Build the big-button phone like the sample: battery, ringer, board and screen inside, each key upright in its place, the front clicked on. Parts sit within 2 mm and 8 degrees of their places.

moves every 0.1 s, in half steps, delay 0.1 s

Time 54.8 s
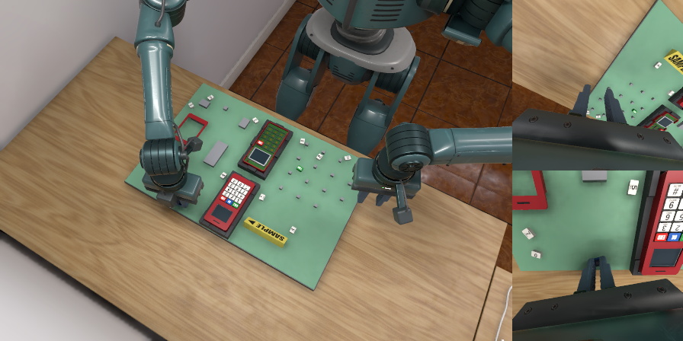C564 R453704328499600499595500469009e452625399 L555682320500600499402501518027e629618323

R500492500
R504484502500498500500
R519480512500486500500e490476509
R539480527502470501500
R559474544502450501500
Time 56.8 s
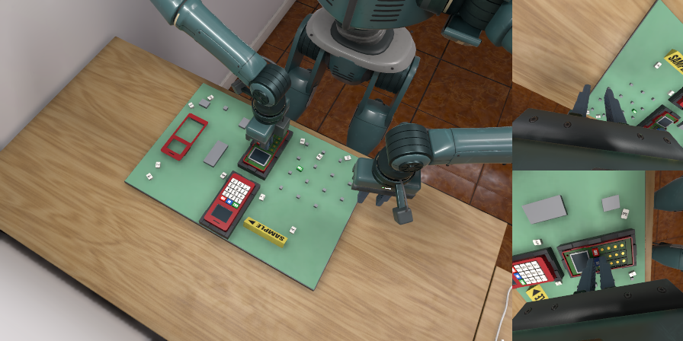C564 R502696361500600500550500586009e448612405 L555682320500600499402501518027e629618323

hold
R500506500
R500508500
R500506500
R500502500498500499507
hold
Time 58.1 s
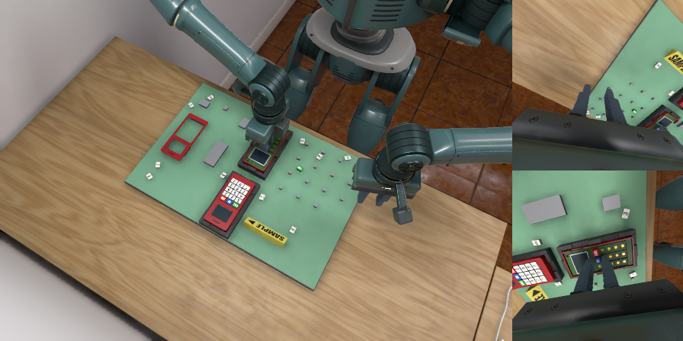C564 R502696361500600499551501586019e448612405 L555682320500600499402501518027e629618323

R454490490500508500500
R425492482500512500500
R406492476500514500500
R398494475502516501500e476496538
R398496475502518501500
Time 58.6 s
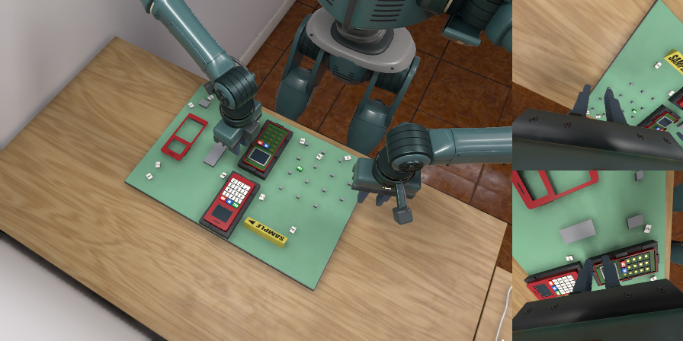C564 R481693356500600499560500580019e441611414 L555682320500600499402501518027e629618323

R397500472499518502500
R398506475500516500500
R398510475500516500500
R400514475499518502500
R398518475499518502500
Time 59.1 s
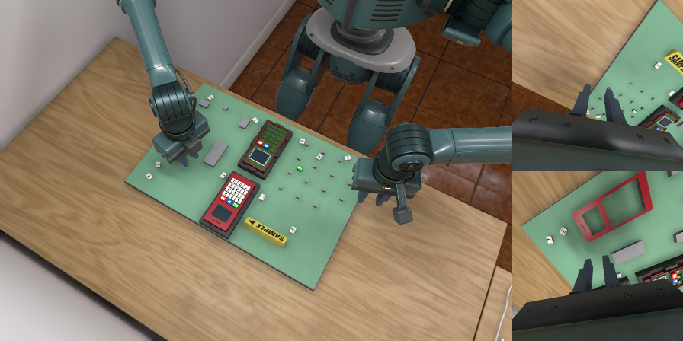C564 R452695349500600499573501568019e438615419 L555682320500600499402500518027e629618323

R402520474500516500500
R422516478500512500500
R446512484499510502500
R471508492
R491504496
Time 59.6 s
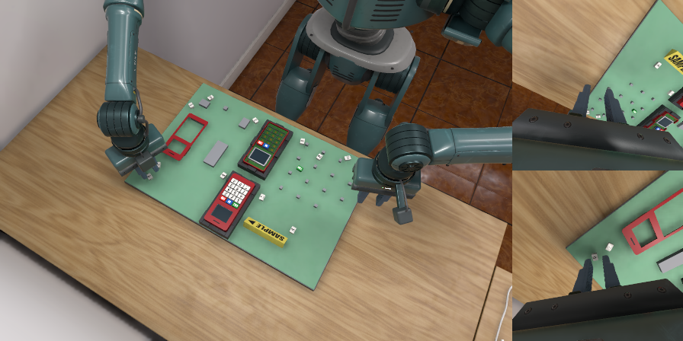C564 R433699345499600500580501560019e440621416 L555682320500600499402501518027e629618323

hold
hold
hold
R502514501500496500500
R502528501500494500500
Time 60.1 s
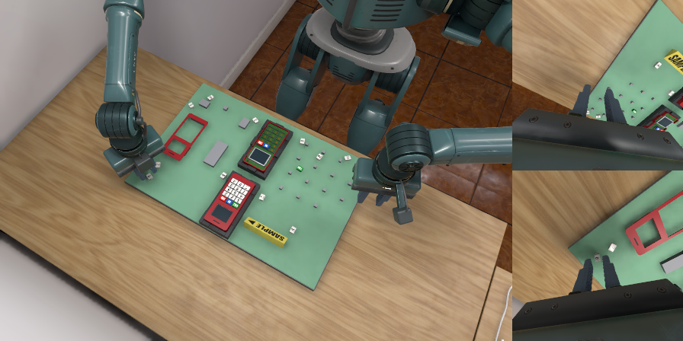C564 R433700344499600499580501560019e440621416 L555682320500600499402501518027e629618323

R500524500
R500512500
hold
R500502500500500500489
R500500500
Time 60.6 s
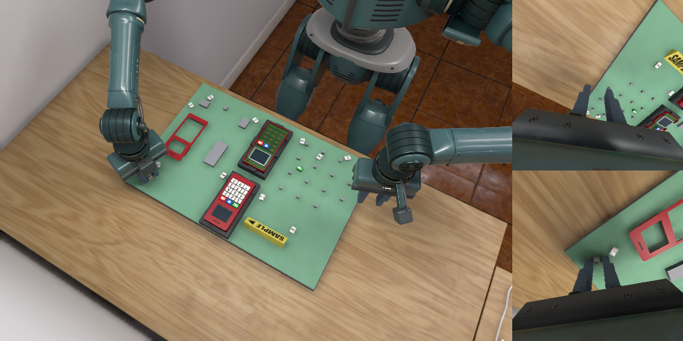C564 R433704344499600499578501562018e440623415 L555682320500600499402501518027e629618323

hold
hold
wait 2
R500488500
R504478502
R520478508500496500500
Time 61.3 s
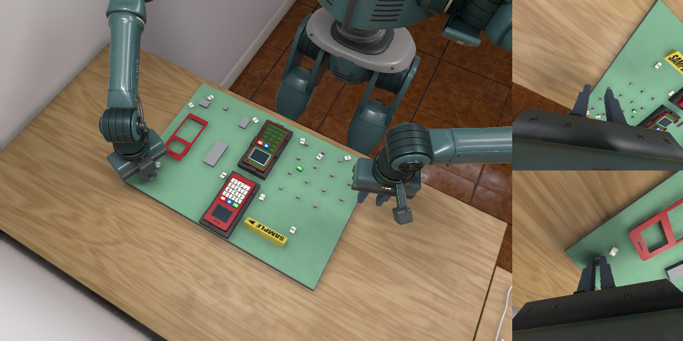C564 R433702344499600499578501562010e440622416 L555682320500600499402501518027e629618323

R542484518500494500500e491478516
R567486526500490500500e490474518
R586482532500488500500e492470520
R594480535500488500500
R596482536501486498500
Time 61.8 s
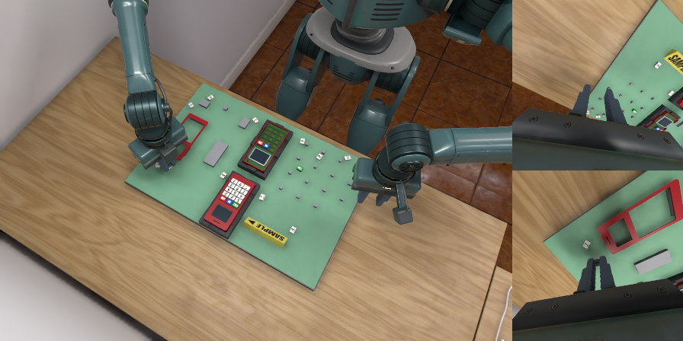C564 R451697351499600499573501569010e438615420 L555682320500600499402501518027e629618323

R596484536501486498500
R596490536500486500500
R596492536500486500500
R596494536501486498500
R596498536501486498500e519488471
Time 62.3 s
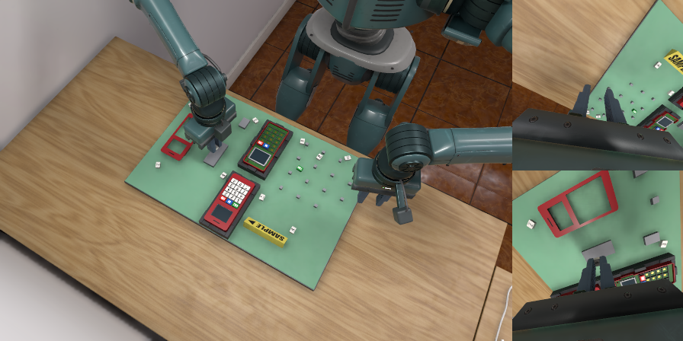C564 R478694361500600499563501578010e439611419 L555682320500600499402501518027e629618323

R595502533500486500500
R596504534502488501500
R594506535501488498500
R575506529501490498500
R552504520500492500500
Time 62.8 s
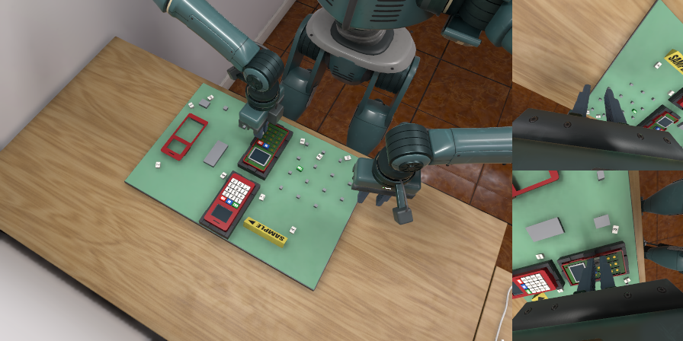C564 R504695370500600499553501585010e446610407 L555682320500600499402501518027e629619323

R527506509
R507508503
R500506500501500498500
R498504499
hold
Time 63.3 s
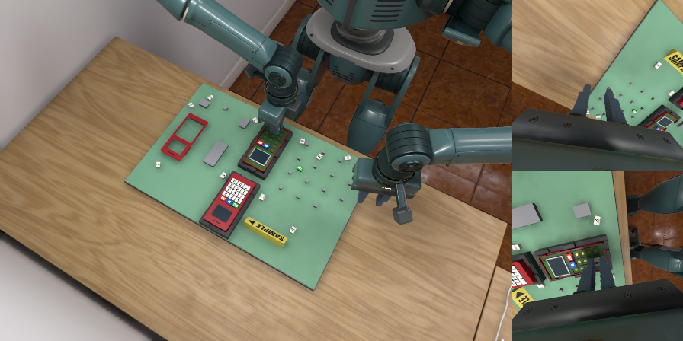C564 R509696372500600499551500586010e448611405 L555682320500600499402501518027e629619323

hold
hold
R500504500
R500508500
R500508500
R500504500500500500506
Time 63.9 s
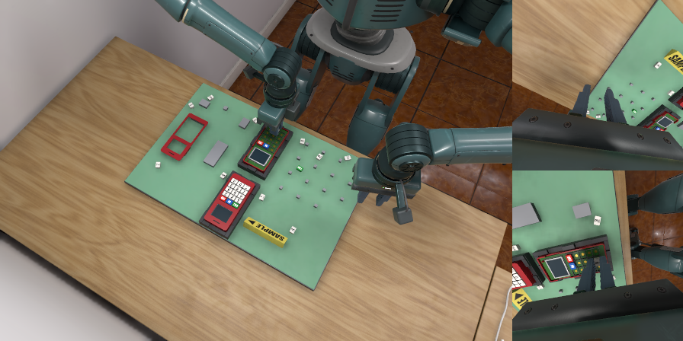C564 R509697372500600499550500586010e448612405 L555682320500600499402501518027e629619323

R500500500
hold
hold
hold
hold
R500490500
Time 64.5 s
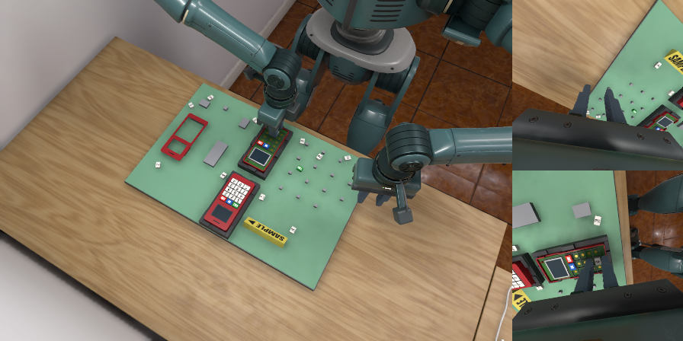C564 R509697372500600499550500586016e448612405 L555682320500600499402501518027e629619323

R499484497500500500507
R486484488
R468488472500502500500
R449490455500506500500
R434490444500508500500e489496515
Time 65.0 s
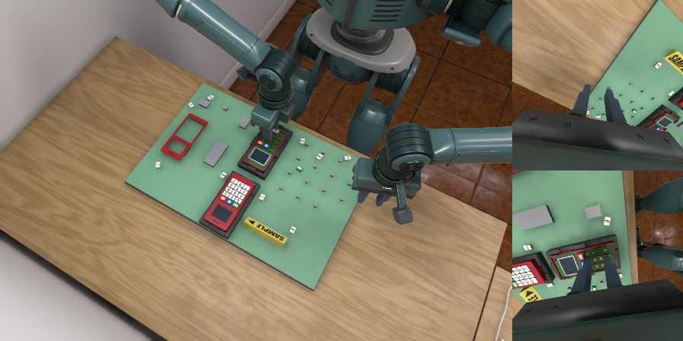C564 R502694366500600499552501585023e446611408 L555682320500600499402500518027e629619323

R430494440500508500500e490496513
R430500440500508500500
R430508440500508500500
R432514439499508502500
R445514451499506502500
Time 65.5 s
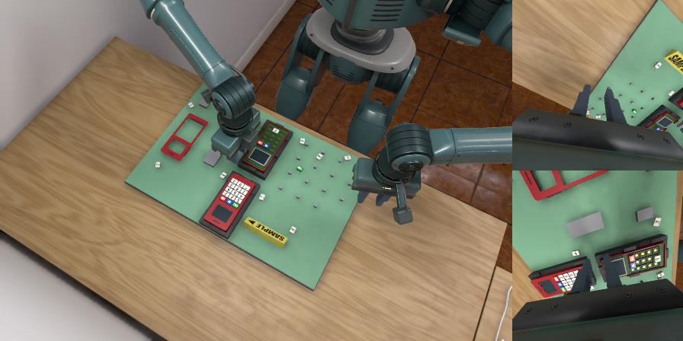C564 R482695349500600499559500581023e445613409 L555682320500600499402501518027e629618323

R462512467
R481506483
R495504496
R500502500498502499500
hold
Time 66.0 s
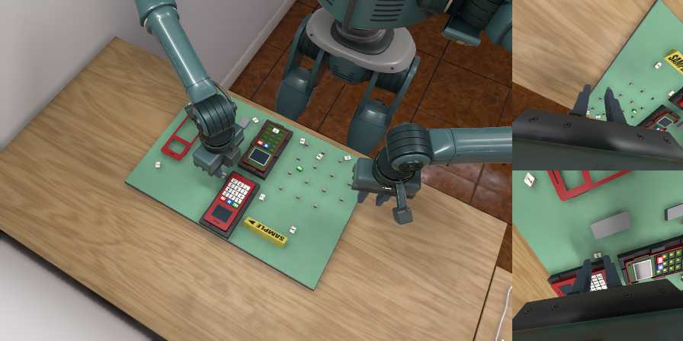C564 R477696345500600499560501580023e445615408 L555682320500600499402501518027e629618323

hold
hold
R500514500
R500530500
R501532498502498501500
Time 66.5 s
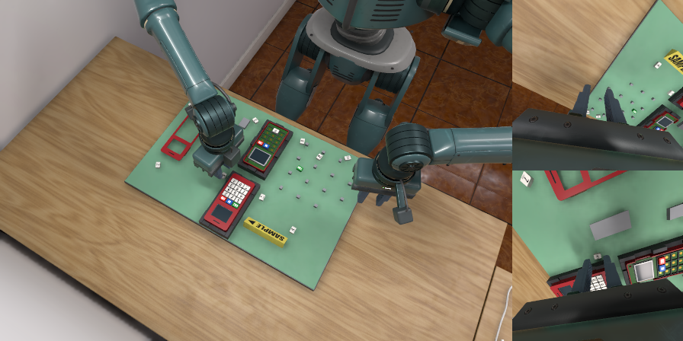C564 R477700345500600499560501580023e445617408 L555682320500600499402501518027e629618323

R500524500
R500516500
R500510500
hold
R500502500498500499489
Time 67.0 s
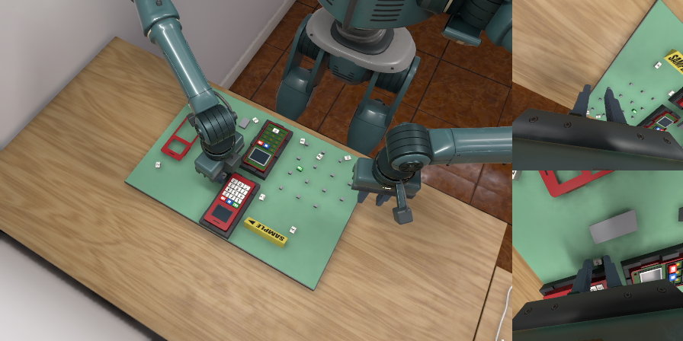C564 R477704345500600500560501580023e446619407 L555682320500600499402501518027e629618323

hold
R500500500
hold
hold
R500500500500500500497
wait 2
R500466500
R503438503502504501500
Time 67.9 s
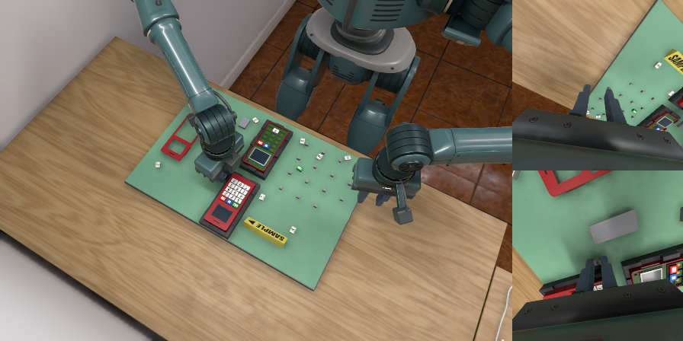C564 R477703345500600499560501580014e445618408 L555682320500600499402501518027e629618323

R515452511500520500500e500462504
R528480522500542500500e501474503
R544488536502566501500
R557488545502586501500
R564492549500594500500 L500500500
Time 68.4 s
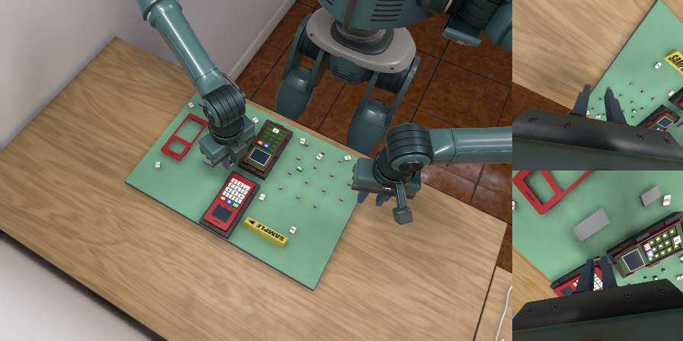C564 R485693351500600500586501551014e445611409 L555682320500600499402501518027e629618323

R564498549500596500500
R563506550500596500500
R561510547500592500500e515488485
R549510538500576500500
R534508527500554500500
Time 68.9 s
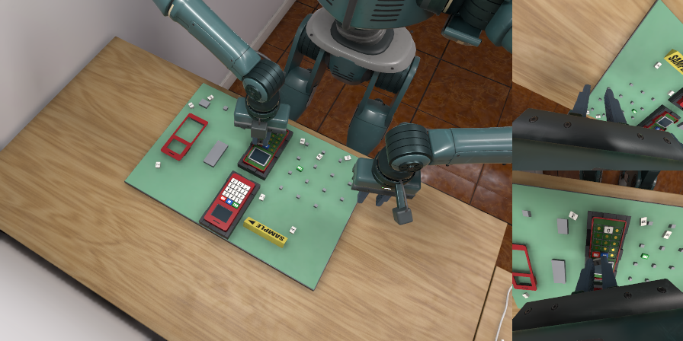C564 R502694364500600499594500467014e449608406 L555682320500600499402501518027e629619323

R518508514501528498500
R507508505501510498500
R500506500
R500504500
hold
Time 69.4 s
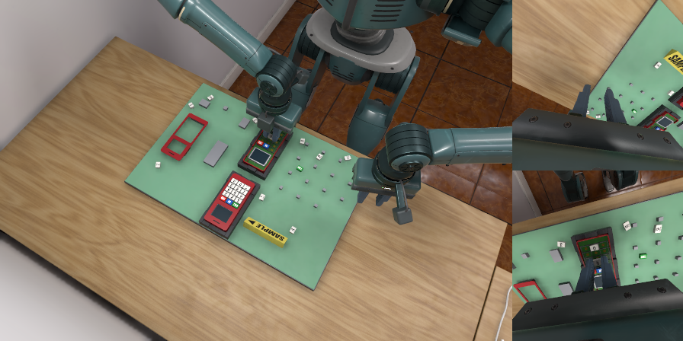C564 R506696367500600499586499449014e449609405 L555682320500600499402501518027e629618323

hold
hold
R500506500
R500510500
hold
R500502500500500500506
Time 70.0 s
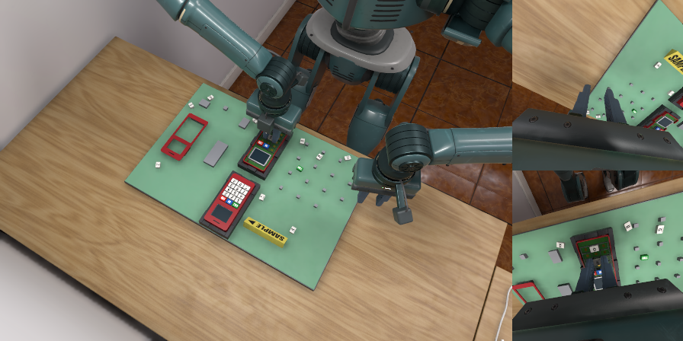C564 R506697367500600500586499450014e449609404 L555682320500600499402501518027e629619323

R500500500
hold
hold
hold
hold
R500490500
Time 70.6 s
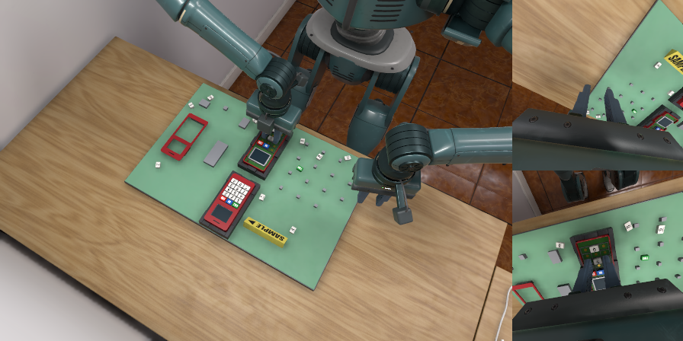C564 R506698367500600500586499450020e449609404 L555682320500600499402501518027e629619323

R498484504500502500500
R491486516500510500500
R482494534500522500500
R471502555500538500500
R466506566500546500500
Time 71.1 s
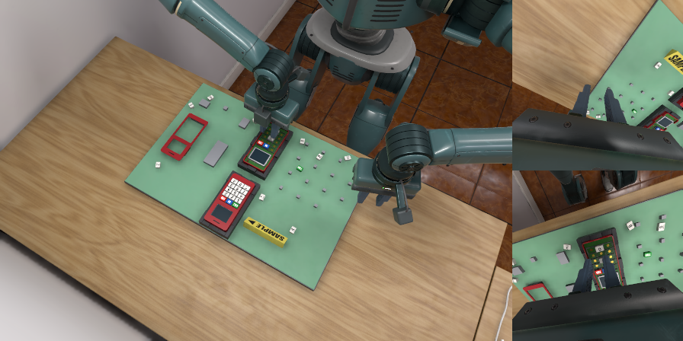C564 R503695372500600499579499439020e445607411 L555682320500600499402500518027e629619323

R469510559500540500500
R478512543500530500500
R489516521502516501500e494502510
R498516506
R500510500
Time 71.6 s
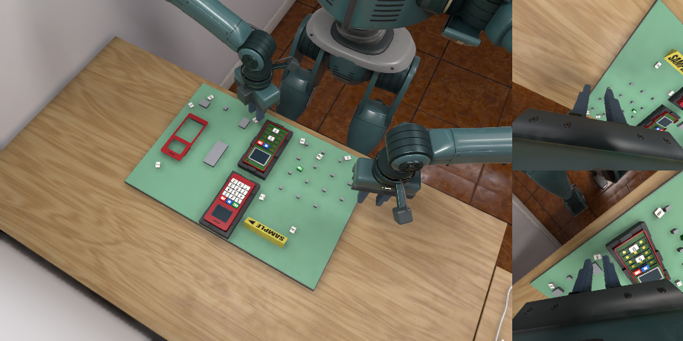C564 R497698384501600500559499420020e440608418 L555682320500600499402500518027e629618323

hold
hold
hold
R501514498
R501528498500502500500
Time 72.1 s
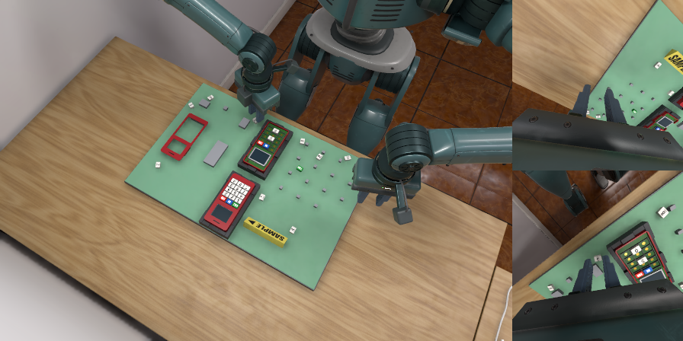C564 R497700383500600500560500420020e440610417 L555682320500600499402501518027e629618323

R500524500
R499512502
hold
R500502500500500500492
hold
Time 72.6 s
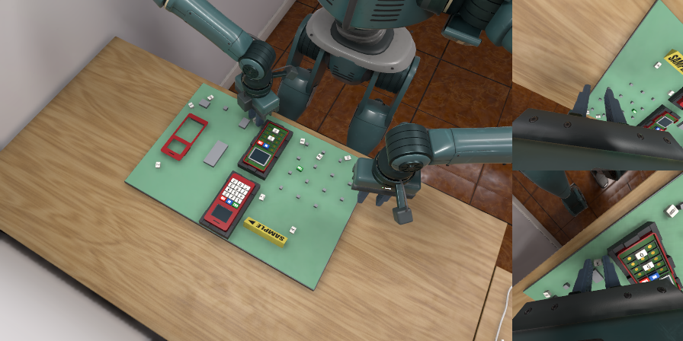C564 R497704384500600500559500419020e440612417 L555682320500600499402501518027e629618323

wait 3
R500500500500500500497
hold
hold
R500468500
R501442498500498500500
R504454484500488500500
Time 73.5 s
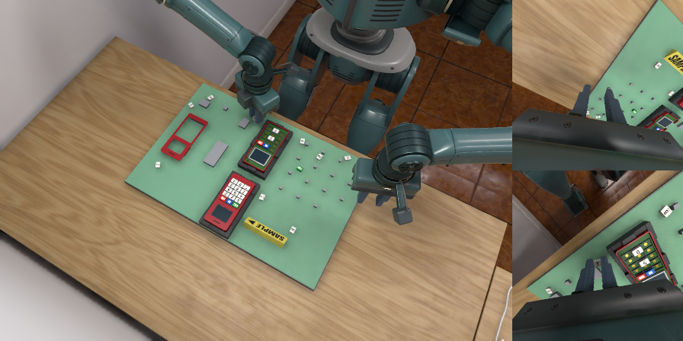C564 R497697383500600500559500420014e440608418 L555682320500600499402501518027e629618323

R508480466500476500500
R512492444500462500500
R515496433500454500500e533496453
R514500441500460500500
R511504457500470500500
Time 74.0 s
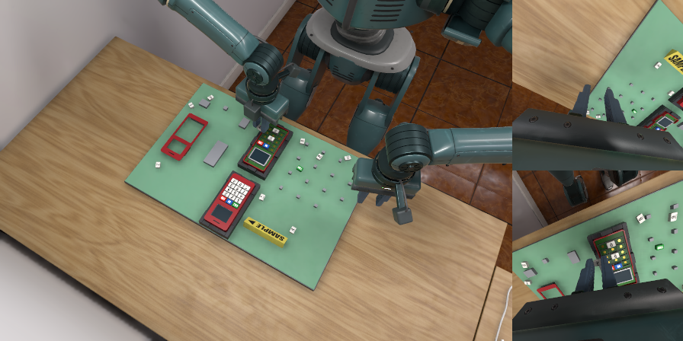C564 R500694369500600500583500444014e446607410 L555682320500600499402501518027e629619323

R505508478500484500500
R500508494
R500506500
R500504500
hold
